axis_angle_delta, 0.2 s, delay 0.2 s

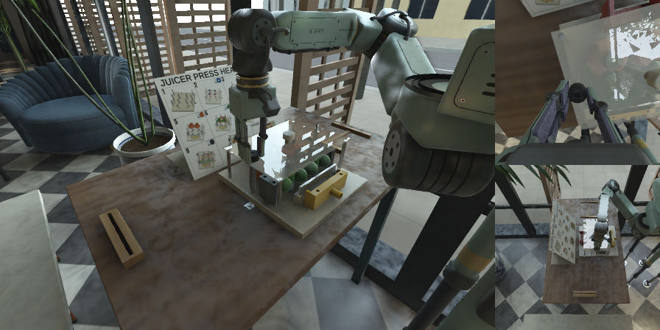R 534 86 143, 0 0 -100, -23 -97 0, 30. Base. Camera 171 417 422, 64 -55 -54, -66 -75 -1

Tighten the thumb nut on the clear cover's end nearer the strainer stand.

position: 0.0 0.0 0.0; rotation: 0.00 0.00 -1.00 48.9; gripper: 2.0
base: 0.0 0.0 0.0
